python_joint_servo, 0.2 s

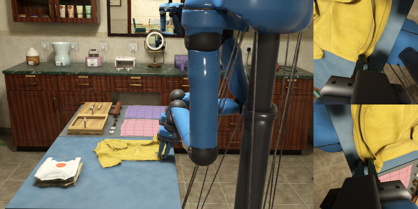R joints -20 -28 131 -1 -87 -89, 308 -133 26, 26 9 -96, 91 32 28, 16. L joints -59 -16 122 -16 -102 -15, 264 23 21, 25 10 -96, -90 -33 -27, 16. Torso joints 681. Base. Camera -102 1226 644, 30 -91 -30, -95 -32 2
right.servo_j([-0.357, -0.489, 2.281, -0.010, -1.510, -1.552])
right.gripper.move(0.016)
left.servo_j([-1.036, -0.286, 2.129, -0.278, -1.786, -0.254])
left.gripper.move(0.016)
torso.move(0.681)
base.move(0.000, 0.000, 0.000)

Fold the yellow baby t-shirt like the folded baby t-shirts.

right.servo_j([-0.360, -0.515, 2.298, -0.011, -1.501, -1.549])
left.servo_j([-1.068, -0.288, 2.136, -0.280, -1.800, -0.225])
